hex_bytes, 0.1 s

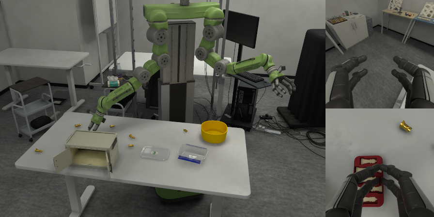R -493 1085 1754, -46 89 9, 19 0 98, 0, tips 18 -6 145, 18 6 146, -18 7 146, -18 -8 146. L 738 723 1590, 40 53 -75, -88 0 -47, 60, tips 18 38 147, 18 -37 146, -18 -37 146, -18 37 146. Base. Camera 1130, 0 46 89, 100 0 0

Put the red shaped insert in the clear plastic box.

82C7FD79B800800800FFF80080080080080080080080080080080080080080080080080080085C800800800800800800800800800800800800800800800
